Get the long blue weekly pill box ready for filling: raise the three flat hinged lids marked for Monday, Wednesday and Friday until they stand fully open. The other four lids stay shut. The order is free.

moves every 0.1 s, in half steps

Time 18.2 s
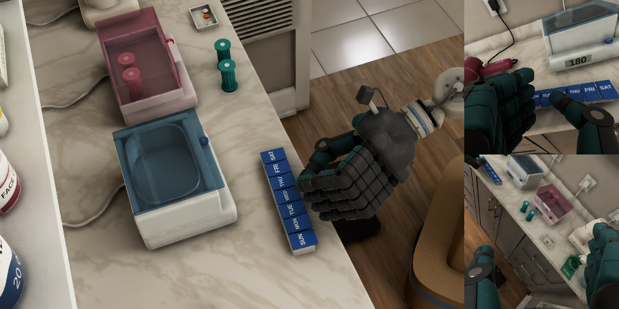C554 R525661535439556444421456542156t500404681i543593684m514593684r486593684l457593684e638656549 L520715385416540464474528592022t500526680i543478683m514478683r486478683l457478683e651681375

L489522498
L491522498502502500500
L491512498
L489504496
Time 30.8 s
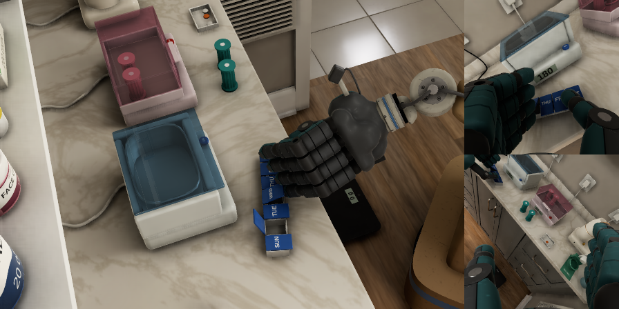C554 R525661535439556444421457542156t500404681i543593684m514593684r486593684l457593684e638656550 L508716399410541483502544590043t500547684i543478683m514478683r486478683l457478683e642682375

L487474499506506507500t500465490i500507498m500507498r500507498l500507498
L483480498504504507500t500463486i500510496m500510496r500510496l500510496
L479484499t500476491i500507498m500507498r500507498l500507498
L477488499t500507503i500494502m500494502r500494502l500494502
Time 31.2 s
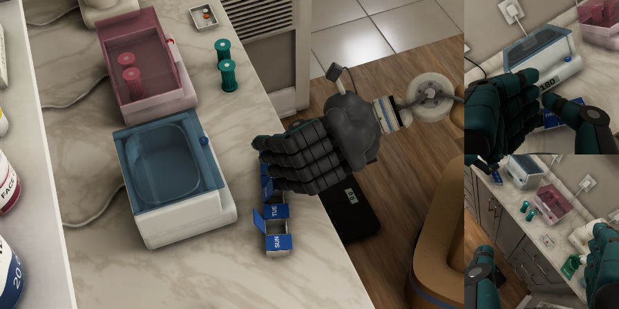C554 R525661535439556444421456542156t500404681i543593684m514593684r486593684l457593684e638656550 L504711399408536488504541591003t500514675i543485681m514485681r486485681l457485681e639680371

L478490501
L482494500
L485496499
L492496500
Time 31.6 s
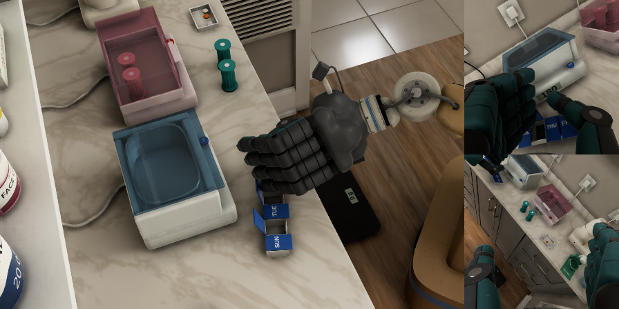C554 R525661535439556444421456542156t500404681i543593684m514593684r486593684l457593684e638656550 L498710399407536488504541591019t500523679i543479683m514479683r486479683l457479683e634680371

L498498500
hold
hold
hold
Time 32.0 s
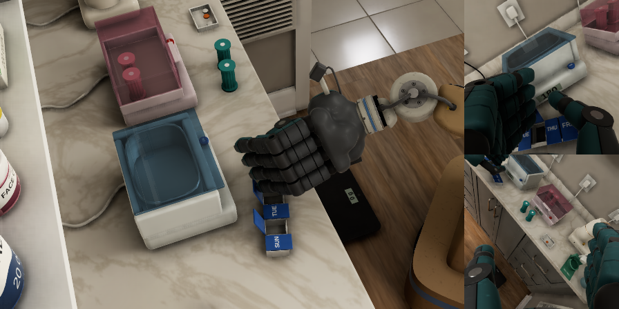C554 R525661535439556444421456542156t500404681i543593684m514593684r486593684l457593684e638656550 L498710398407536488504541591021t500525680i543478683m514478683r486478683l457478683e633680371

L498498500
L492500500502500500500
hold
hold
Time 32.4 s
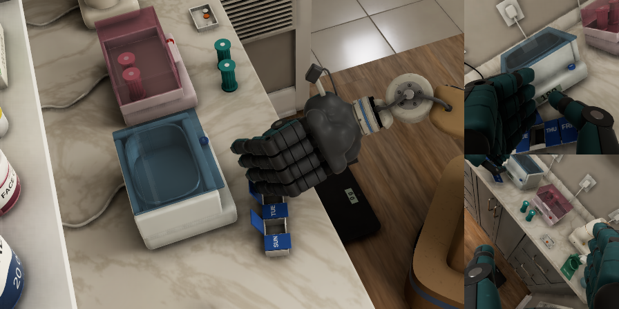C554 R525661535439556444421456542156t500404681i543593684m514593684r486593684l457593684e638656550 L496711398408536488504540592021t500525680i543478683m514478683r486478683l457478683e632680371

hold
hold
L506494501498502500500t500501500i500499500m500499500r500499500l500499500
L523488501494504499500t500507500i500493500m500493500r500493500l500493500
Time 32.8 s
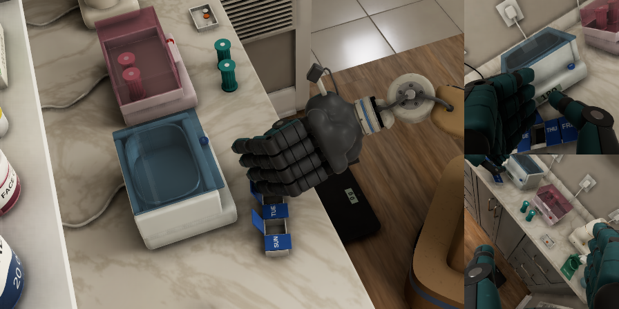C554 R525661535439556444421456542156t500404681i543593684m514593684r486593684l457593684e638656550 L497711398408536488504541591021t500525680i543478683m514478683r486478683l457478683e632679370

L543480500487506499500t500512500i500488500m500488500r500488500l500488500
L559482499470514497500t500517500i500484500m500484500r500484500l500484500
L563486498452524495500i500487500m500487500r500487500l500487500
L556490495431532493500
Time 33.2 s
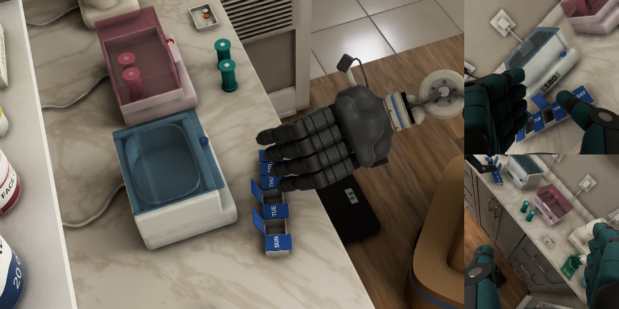C554 R525661535439556444421456542156t500404681i543593684m514593684r486593684l457593684e638656550 L508708398407537490515560579049t500538680i543463684m514463684r486463684l457463684e643679368

L547494491416540493500t500505500
L533496490408544492500
L521496491404546493500
L510500491404548493500
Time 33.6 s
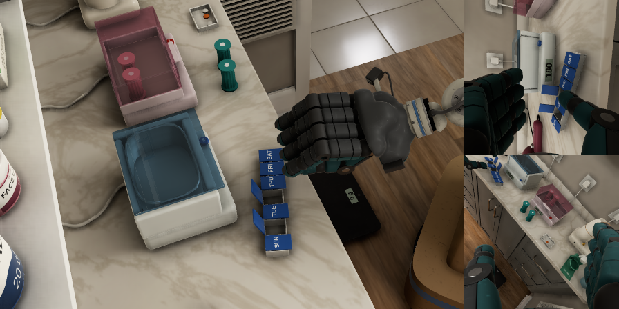C554 R525661535439556444421456542156t500404681i543593684m514593684r486593684l457593684e638656550 L515707396407538496538593505057t500543680i543460684m514460684r486460684l457460684e650676362

L506500490403548496500
L502504489403548498500
L502508489405548499500
L500514490410546500500
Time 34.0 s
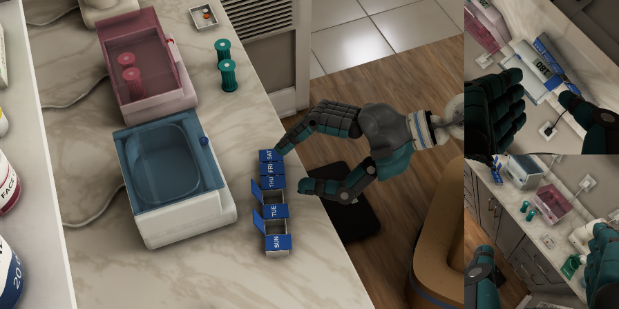C554 R525661535439556444421456542156t500404681i543593684m514593684r486593684l457593684e638656550 L515709394408539503526567430057t500543680i543460684m514460684r486460684l457460684e649672355

L498518490416542501500
L494522493429536502500
L495524495443530503500
L495524497462520503500
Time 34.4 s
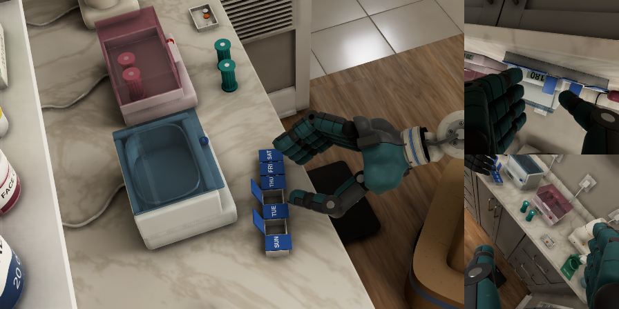C554 R525661535439556444421456542156t500404681i543593684m514593684r486593684l457593684e638656550 L514715392409540507503524403057t500543680i543460684m514460684r486460684l457460684e648671353

L495520497478512501500
L498510498490506500500
L502500500
hold
hold
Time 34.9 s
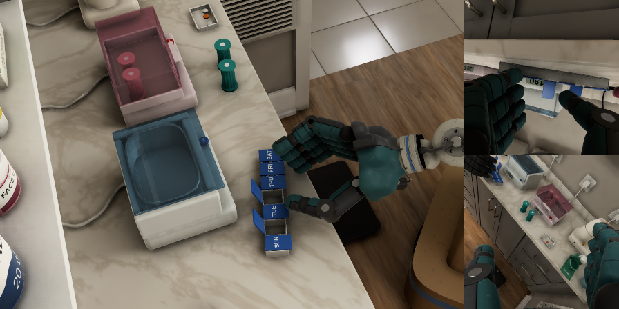C554 R525661535439556444421456542156t500404681i543593684m514593684r486593684l457593684e638656550 L513718392409541508499517401057t500543680i543460684m514460684r486460684l457460684e647671354

L498504500
L492512500500498500500
L486508501
L486502501
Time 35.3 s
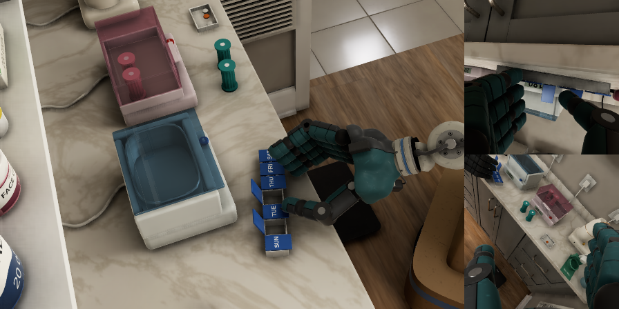C554 R525661535439556444421456542156t500404681i543593684m514593684r486593684l457593684e638656550 L511720392409541507500517401057t500543680i543460684m514460684r486460684l457460684e645672355

L492508500
L500518498502500500500
L503522497508498498500
L503524493515498494500t500501501
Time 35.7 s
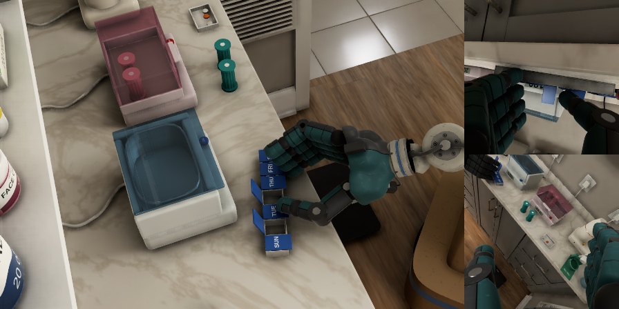C554 R526660535439556444421456542156t500404681i543593684m514593684r486593684l457593684e638656550 L509720392408539507499517401057t500543680i543460684m514460684r486460684l457460684e643673356

L502524491522498491500
L502522489526498488500t500501501
L502522489526500488500
L502522489528500489500
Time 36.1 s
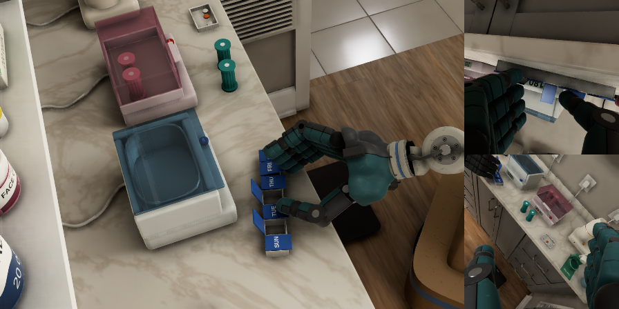C554 R525661536439556444421456542156t500404681i543593684m514593684r486593684l457593684e638656550 L509719391409541510500524403057t500543680i543459684m514459684r486459684l457459684e642671353

L502524491522498491500
hold
Lt500503501
hold
L503524497
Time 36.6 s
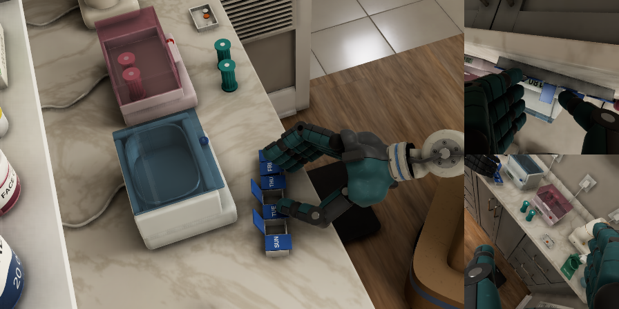C554 R525661536439556444421456542156t500404681i543593684m514593684r486593684l457593684e638656550 L509719391410541512500529404056t500542680i543459684m514459684r486459684l457459684e641670351

L503506497503498497500t500504502
L504486499495498503500
L502472502489498507500
L499464504489498507500t500502500
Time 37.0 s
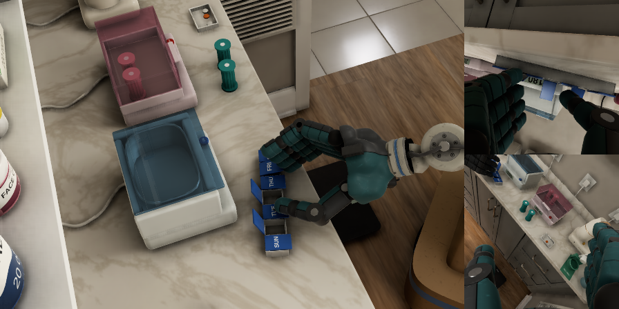C554 R524661535439556444421457543156t500404681i543593684m514593684r486593684l457593684e638656550 L508718391409540509501525403059t500544681i543459684m514459684r486459684l457459684e642671352

L497466505489498507500t500499499
R507496503 L491468506489498507500
L485472506491498506500
L481478504493498504500
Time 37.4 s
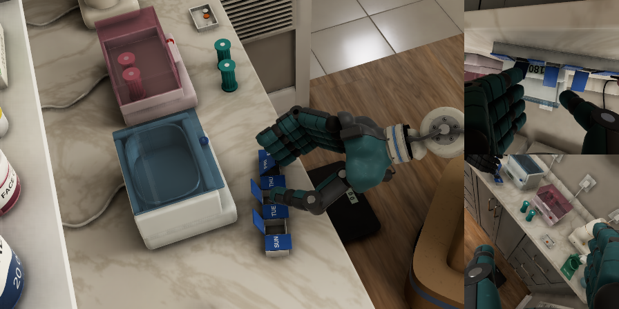C554 R525661535439556444421456542156t500404681i543593684m514593684r486593684l457593684e638656550 L506711391407537505502516401058t500544681i543459684m514459684r486459684l457459684e641671354

L478484501494498501500
L477488499
L479492499
L482494500
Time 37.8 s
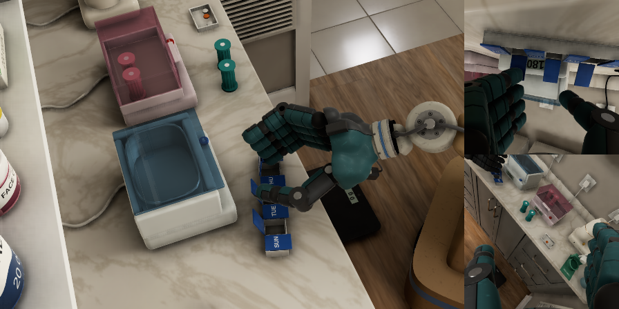C554 R525661535439556444421456542156t500404681i543593684m514593684r486593684l457593684e638656550 L500709391407536502502513401058t500543680i543459684m514459684r486459684l457459684e636672354

L486494501
L490496500
hold
hold
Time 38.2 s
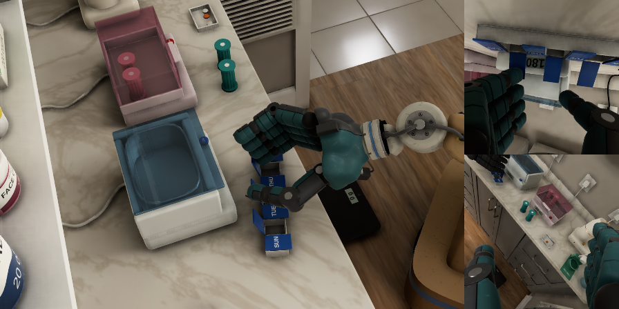C554 R525661535439556444421456542156t500404681i543593684m514593684r486593684l457593684e638656550 L497709391407536503502513401058t500543680i543459684m514459684r486459684l457459684e633672354

hold
L519486502t500506500i500495500m500495500r500495500l500495500
L533474503t500511500i500489500m500489500r500489500l500489500
L549460501t500516500i500484500m500484500r500484500l500484500
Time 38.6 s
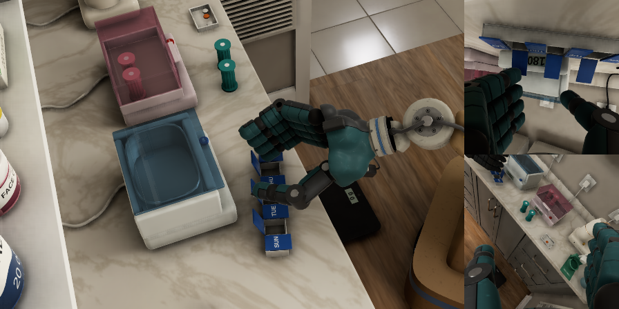C554 R525661535439556444421457542156t500404681i543593684m514593684r486593684l457593684e638656550 L501706392407536502502513401066t500547680i543455684m514455684r486455684l457455684e636671353

L560450503t500519500i500482500m500482500r500482500l500482500
L566440503t500520500i500482500m500482500r500482500l500482500
L566434503t500521500i500482500m500482500r500482500l500482500
L562434502t500521500i500483500m500483500r500483500l500483500
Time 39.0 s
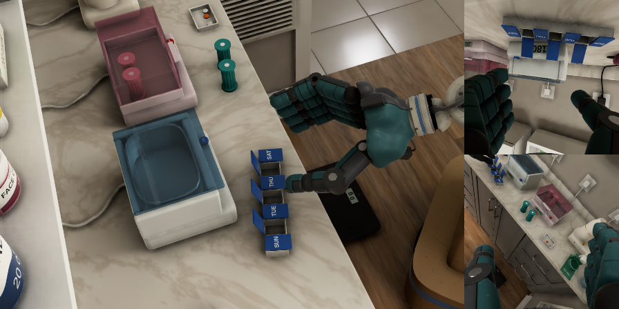C554 R525661535439556444421456542156t500404681i543593684m514593684r486593684l457593684e638656550 L512696392407536503502513401102t500564681i543436684m514436684r486436684l457436684e645665345

L551440501t500521499i500486500m500486500r500486500l500486500
L537452502t500520500i500481500m500481500r500481500l500481500
L525466500t500517500i500483500m500483500r500483500l500483500
L513482501
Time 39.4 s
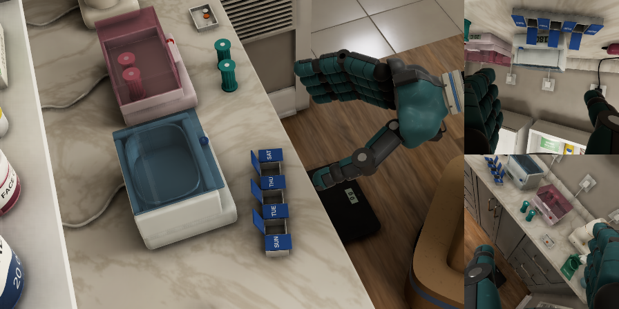C554 R525661535439556444421456542156t500404681i543593684m514593684r486593684l457593684e638656550 L523684392407536502502513401152t500590681i543412684m514412684r486412684l457412684e649659339

L504492501t500506499
hold
hold
hold
hold
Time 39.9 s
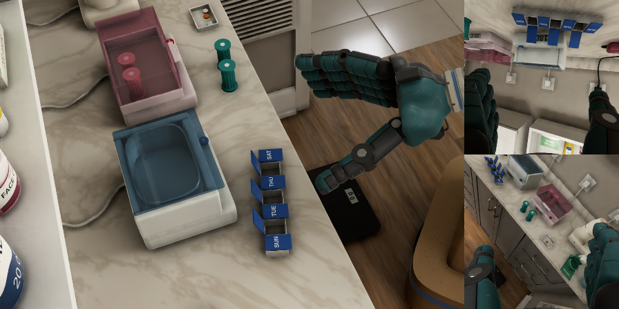C554 R525661535439556444421456542156t500404681i543593684m514593684r486593684l457593684e638656550 L523683392407536502503513401156t500596681i543407684m514407684r486407684l457407684e649659338

Lt500501500
hold
hold
hold
hold
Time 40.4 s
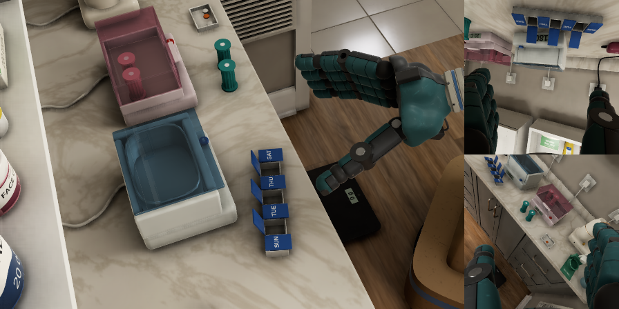C554 R525661535439556444421456542156t500404681i543593684m514593684r486593684l457593684e638656550 L523683392407536502503513401156t500597680i543407684m514407684r486407684l457407684e649659338

hold
hold
hold
hold
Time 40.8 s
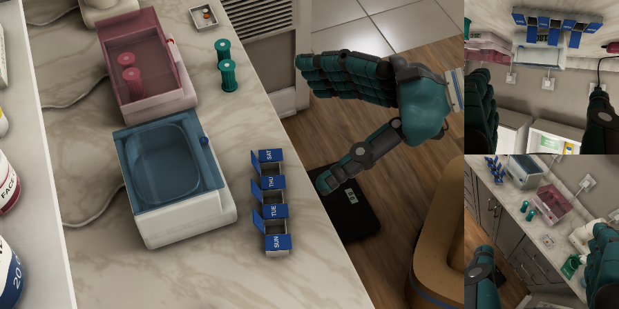C554 R525661535439556444421456542156t500404681i543593684m514593684r486593684l457593684e638656550 L523683392407536502503513401156t500597680i543407684m514407684r486407684l457407684e649659339

hold
hold
hold
hold
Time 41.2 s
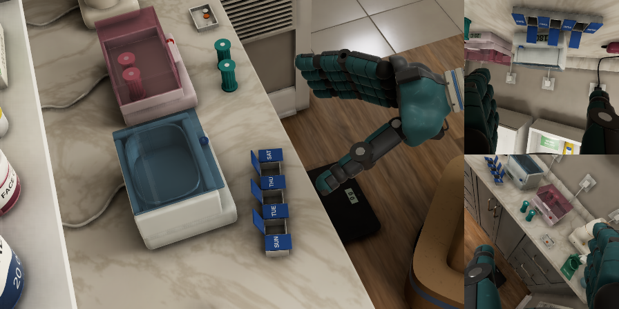C554 R525661535439556444421456542156t500404681i543593684m514593684r486593684l457593684e638656550 L523683392407536502503513401156t500597680i543407684m514407684r486407684l457407684e649659339

done
